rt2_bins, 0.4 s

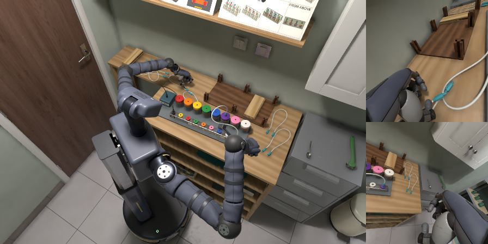R 419 -324 1227, 0 0 -100, 100 0 0, 15, tips 17 26 107, 17 68 108, 6 44 74, -10 40 66, -22 39 60. L 565 451 911, -5 -21 -98, -98 21 0, 10, tips 17 -29 106, 18 -65 108, 6 -43 74, -10 -40 66, -22 -39 60. Base. Camera -63 -646 2204, 27 51 -81, 86 -50 -3

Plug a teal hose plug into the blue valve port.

0 128 128 128 128 128 128 214 128 128 128 128 128 128 128 128 128 128 128 128 128 128 128 128 127 122 128 128 126 227 128 128 128 128 128 128 128 128 128 128 128 128 128 128 128 128 128 128
